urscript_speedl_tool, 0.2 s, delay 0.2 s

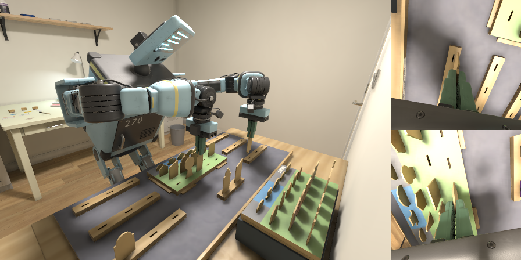R 28 331 638, 0 100 0, 76 0 -66, 4. L 248 305 751, 0 100 0, -76 0 65, 2. Base. Camera 444, 1 36 93, 100 -3 0

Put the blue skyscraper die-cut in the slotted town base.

speedl(in_tool([-0.001, 0.002, -0.079, 0.00, 0.00, 0.00]), a=5) # right
rq_move(239) # right
speedl(in_tool([0.131, 0.107, -0.002, 0.00, 0.00, 0.00]), a=5) # left
rq_move(255) # left
set_base([0.000, 0.000, 0.00])
